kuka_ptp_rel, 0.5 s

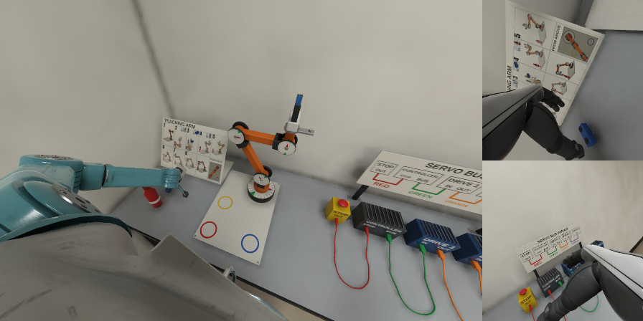R joints -41 15 34 141 53 -40 49, 323 -333 322, 61 62 -49, 73 -68 4, 96, tips 15 -12 123, 21 106 124, 4 106 125. L joints 10 71 -50 93 4 -56 65, 343 582 109, -16 52 -84, -96 -29 0, 79, tips 15 0 125, 21 -94 126, 4 -94 125. Torso joints 495. Base. Head 32 44. Camera 92 43 735, 61 38 -70, 53 -85 0

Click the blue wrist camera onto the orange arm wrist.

R: PTP_REL {A1 0.08, A2 -0.01, A3 -0.05, A4 0.00, A5 -0.10, A6 -0.07, A7 0.05}
L: PTP_REL {A1 0.04, A2 -1.99, A3 -0.38, A4 -3.17, A5 -1.81, A6 0.51, A7 -0.32}
L: GRIP(77.0)
L: SET_thumb({thumb_x -0.1, thumb_y -2.1, thumb_z 0.0})
L: SET_index({index_x 0.0, index_y 2.6, index_z 0.3})
L: SET_middle({middle_x 0.2, middle_y 1.9, middle_z 0.0})
